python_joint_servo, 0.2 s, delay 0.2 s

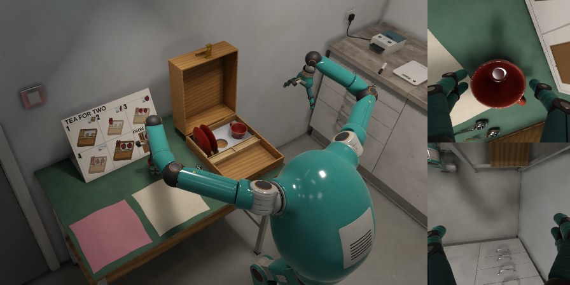R joints 82 91 -28 103 98 -107 36, 485 -380 208, 12 1 -99, 99 0 12, 126, tips 0 -91 135, 12 89 136, -12 90 136. L joints 102 66 -69 64 -88 89 -13, 632 352 55, 0 0 -100, 83 -56 0, 102, tips 0 60 146, 12 -59 147, -12 -59 146. Torso joints 384. Base. Camera -502 962 1446, 55 -46 -70, -60 -80 5
right.servo_j([1.437, 1.586, -0.485, 1.795, 1.709, -1.865, 0.632])
right.gripper.move(0.126)
right.move_thumb(0.000, -0.091, 0.135)
right.move_index(0.012, 0.089, 0.136)
right.move_middle(-0.012, 0.090, 0.136)
left.servo_j([1.776, 1.150, -1.212, 1.117, -1.538, 1.561, -0.227])
left.gripper.move(0.102)
left.move_thumb(0.000, 0.060, 0.146)
left.move_index(0.012, -0.059, 0.147)
left.move_middle(-0.012, -0.059, 0.146)
torso.move(0.384)
base.move(0.000, 0.000, 0.000)

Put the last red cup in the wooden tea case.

right.move_thumb(0.000, -0.092, 0.134)
right.move_index(0.012, 0.090, 0.136)
left.servo_j([1.776, 1.151, -1.212, 1.118, -1.538, 1.560, -0.226])
left.gripper.move(0.089)
left.move_thumb(0.000, 0.054, 0.146)
left.move_index(0.012, -0.051, 0.147)
left.move_middle(-0.012, -0.049, 0.146)
